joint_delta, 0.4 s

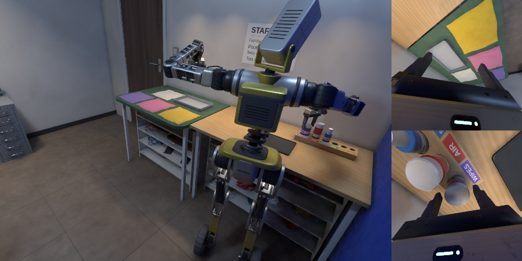R joints 70 39 -77 67 76 -84 -21, 544 -285 905, 0 0 -100, -74 67 0, 74. L joints 85 86 -63 97 -99 98 -143, 409 520 1143, 27 15 -95, -50 87 0, 110. Torso joints 474. Base. Camera -879 -68 1451, 81 35 -47, 42 -90 6

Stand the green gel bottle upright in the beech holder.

R535513503525517461510500 L501500501500500501500500 B500500500
